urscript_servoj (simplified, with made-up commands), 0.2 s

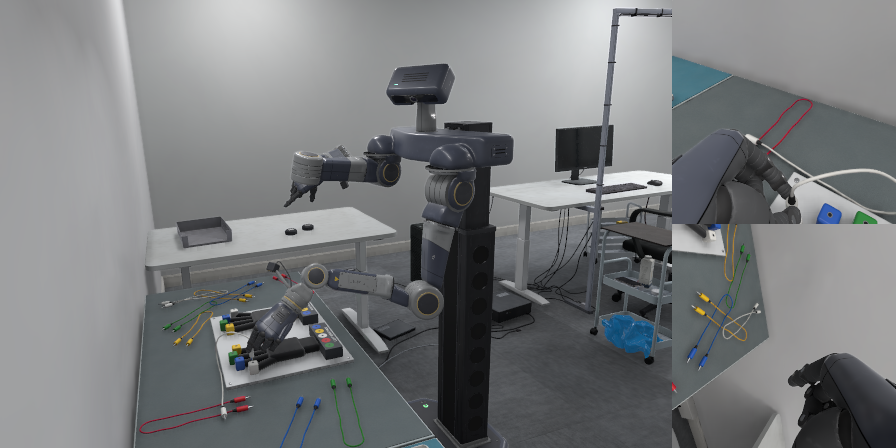R joints -10 99 80 136 -52 -102 -153, 321 -447 1074, 20 -61 -77, 95 31 0, 72, tips 15 -12 123, 15 106 124, 6 43 74, -10 40 66, -21 39 60. L joints 10 22 -23 83 -15 -59 79, 629 169 846, 44 -36 -82, -65 -76 -2, 0, tips 14 -37 123, 16 -59 125, 7 -45 64, -10 -43 57, -22 -42 52. Torso joints 582. Base. Camera 785 1309 1451, -32 -91 -25, -94 34 -4
right: servoj([-0.1774, 1.7279, 1.3941, 2.3775, -0.9093, -1.7727, -2.6690])
right: rq_move(64)
right: set_thumb([0.015, -0.012, 0.123])
right: set_index([0.015, 0.106, 0.124])
right: set_middle([0.006, 0.043, 0.074])
right: set_ring([-0.010, 0.040, 0.066])
right: set_little([-0.021, 0.039, 0.060])
left: servoj([0.1760, 0.3863, -0.4015, 1.4497, -0.2565, -1.0267, 1.3718])
left: rq_move(255)
left: set_thumb([0.014, -0.037, 0.123])
left: set_index([0.016, -0.059, 0.125])
left: set_middle([0.007, -0.045, 0.064])
left: set_ring([-0.010, -0.043, 0.057])
left: set_little([-0.022, -0.042, 0.052])
set_torso([0.582])
set_base([0.000, 0.000, 0.0000])

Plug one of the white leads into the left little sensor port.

right: rq_move(65)
right: set_index([0.016, 0.106, 0.124])
right: set_little([-0.021, 0.038, 0.060])
left: servoj([0.1798, 0.3665, -0.4025, 1.4641, -0.2714, -1.0054, 1.3782])
left: set_thumb([0.015, -0.043, 0.121])
left: set_index([0.017, -0.053, 0.123])
left: set_ring([-0.011, -0.043, 0.057])
left: set_little([-0.021, -0.042, 0.051])
set_base([0.000, 0.000, 0.0003])
